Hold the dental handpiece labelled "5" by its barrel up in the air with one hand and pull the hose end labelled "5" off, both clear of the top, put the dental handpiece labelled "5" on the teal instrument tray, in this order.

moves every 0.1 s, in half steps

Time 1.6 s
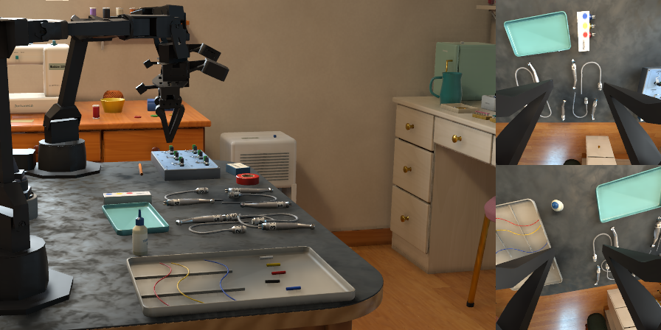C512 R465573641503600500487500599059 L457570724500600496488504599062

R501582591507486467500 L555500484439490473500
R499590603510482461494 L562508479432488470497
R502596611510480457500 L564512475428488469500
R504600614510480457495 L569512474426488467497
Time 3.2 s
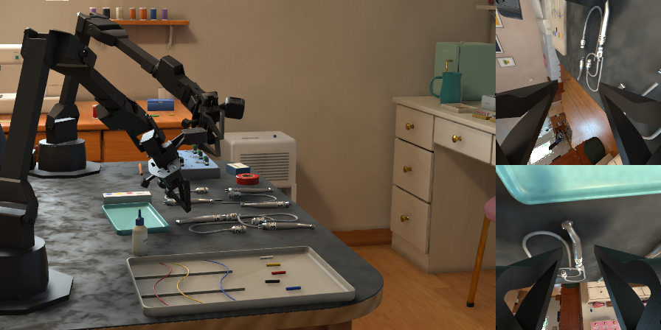C512 R471616680547587515468501595039 L485592713538552423491584553050

R521496511505500497491
R532506513505500497483
R544516517
R548520517
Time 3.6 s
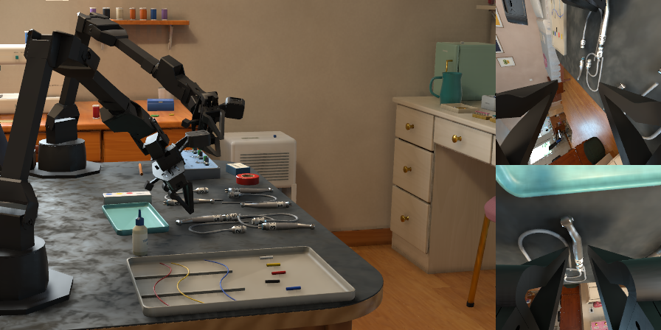C512 R474619680547587515468500595022 L485592713538552423491584553050

R544520519
R538518518
R530516515507500497500
R524512514505500497478
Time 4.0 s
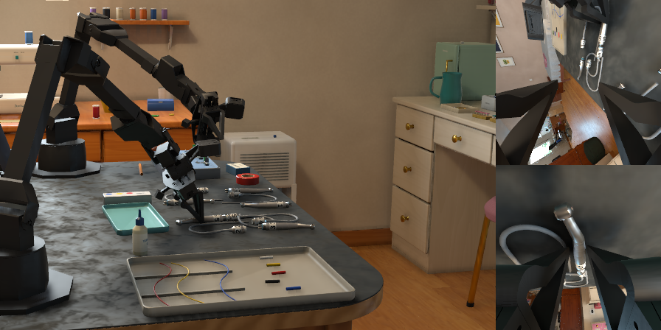C512 R479623681547587515469500595022 L485592713538552423491584553050

R517504507504500499500
R512502500
R507502497
R505500497500500500500
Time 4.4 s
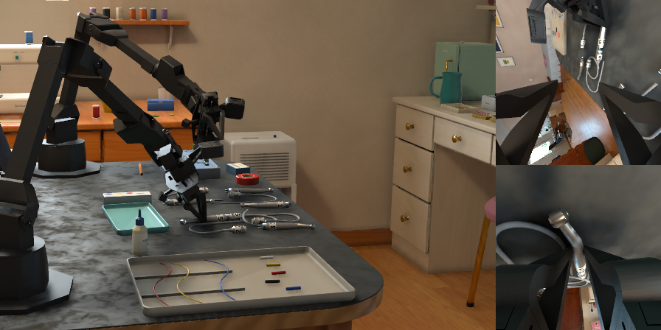C512 R481624682548586517468499595014 L485592713538552423491584553050

hold
hold
hold
hold
